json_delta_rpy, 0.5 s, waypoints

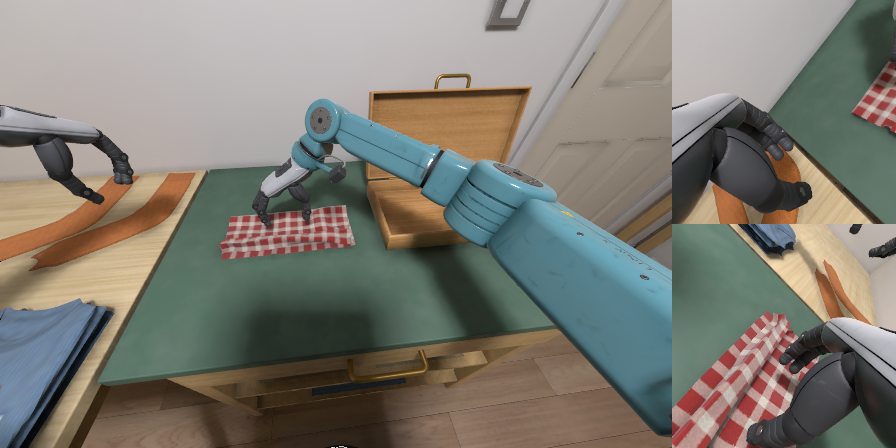R 607 56 48, -1 0 -100, -3 100 0, 71, tips 15 4 124, 21 90 125, 4 90 125. L 583 329 174, 0 0 -100, -97 26 0, 38, tips 15 -20 124, 21 -74 125, 4 -73 126. Base. Head -7 45. Camera 228 -10 393, 71 -9 -70, -12 -99 0

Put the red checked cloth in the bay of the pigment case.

{"right": {"position": {"x": 0.5, "y": 0.8, "z": -33.6}, "grip": 0.75, "thumb": {"thumb_x": 0.1, "thumb_y": 0.1, "thumb_z": -0.2}, "index": {"index_x": 0.0, "index_y": -0.1, "index_z": -0.1}, "middle": {"middle_x": 0.1, "middle_y": -0.3, "middle_z": 0.0}}, "left": {"position": {"x": -0.1, "y": -0.1, "z": -0.2}, "thumb": {"thumb_x": 0.2, "thumb_y": 0.0, "thumb_z": 0.6}, "index": {"index_x": 0.0, "index_y": 0.1, "index_z": 0.0}, "middle": {"middle_x": 0.0, "middle_y": 0.1, "middle_z": 0.0}}, "base": {"forward": 0.0, "left": -0.1, "turn_left": 0.0}, "head": {"pan": 0.1, "tilt": 0.0}}
